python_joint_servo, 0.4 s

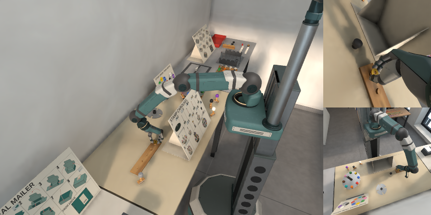R joints -11 86 53 79 170, 541 85 34, -3 10 -99, -95 -32 0, 19, tips 16 31 125, 24 64 126, 6 66 126. Torso joints 796. Base. Camera 232 1128 1139, 20 -77 -61, -97 -26 1
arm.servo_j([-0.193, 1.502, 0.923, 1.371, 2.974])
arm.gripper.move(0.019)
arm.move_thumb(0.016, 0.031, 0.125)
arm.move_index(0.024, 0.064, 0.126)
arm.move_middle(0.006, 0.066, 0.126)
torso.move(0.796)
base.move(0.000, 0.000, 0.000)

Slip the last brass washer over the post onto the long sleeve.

arm.servo_j([-0.122, 1.276, 1.201, 1.234, 2.789])
arm.gripper.move(0.004)
arm.move_thumb(0.016, 0.041, 0.122)
arm.move_index(0.023, 0.059, 0.124)
arm.move_middle(0.006, 0.059, 0.124)
